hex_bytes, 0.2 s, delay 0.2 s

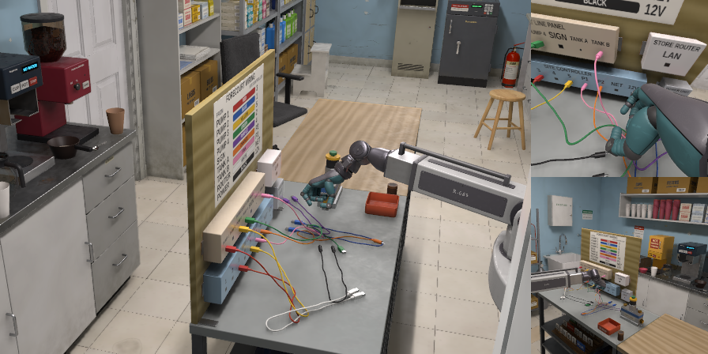R 179 894 1820, -18 87 -46, -90 4 42, 11, tips 17 27 104, 18 69 105, 6 37 87, -9 31 78, -18 33 70. Base. Camera 1028, 1 40 92, 100 -2 0

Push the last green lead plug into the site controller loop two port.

75F72C89B8D87F1653E32800800800800800800800800800800800800800800800800800800
